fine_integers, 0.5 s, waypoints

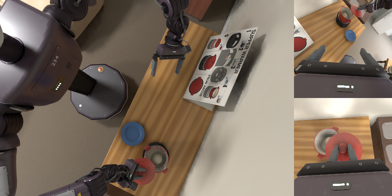R 590 -244 188, 62 5 -78, 9 -100 0, 27. L 471 221 312, 20 -70 -68, -74 -57 36, 110. Camera 480 19 1099, -4 8 -100, 89 46 0
59018,-24444,18818,-29334,-1249,-10335,2695,47091,22149,31209,22390,-9061,6511,11000

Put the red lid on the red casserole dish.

61343,-20307,18281,-29243,-1369,-10430,1706,46984,22066,31256,22396,-9073,6525,11000
